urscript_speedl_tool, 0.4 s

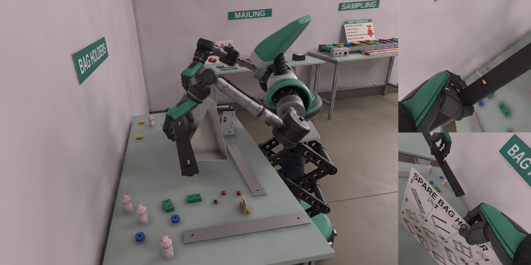R -50 367 1223, 0 100 0, -75 1 -66, 0, tips 16 41 123, 21 54 125, 4 51 124, -12 48 121, -27 51 109. L -91 399 840, -1 100 0, 99 1 13, 40, tips 16 -17 125, 21 -72 126, 4 -72 126, -12 -72 122, -28 -67 109. Base. Camera 717, -3 43 90, 100 7 0

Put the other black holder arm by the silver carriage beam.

speedl(in_tool([0.029, 0.008, 0.065, -0.01, 0.00, 0.02]), a=5) # right
rq_move(255) # right
set_thumb([-0.003, -0.001, 0.001]) # right
set_index([0.000, 0.000, 0.000]) # right
set_middle([0.000, 0.000, 0.000]) # right
set_ring([-0.001, -0.003, -0.003]) # right
set_little([0.000, 0.000, 0.000]) # right
speedl(in_tool([0.000, 0.000, 0.000, 0.00, 0.00, 0.00]), a=5) # left
rq_move(189) # left
set_thumb([0.000, 0.000, 0.000]) # left
set_index([0.000, 0.000, 0.000]) # left
set_middle([0.000, 0.000, 0.000]) # left
set_ring([0.000, 0.000, 0.000]) # left
set_little([0.000, 0.000, 0.000]) # left
set_base([0.000, 0.000, 0.000])
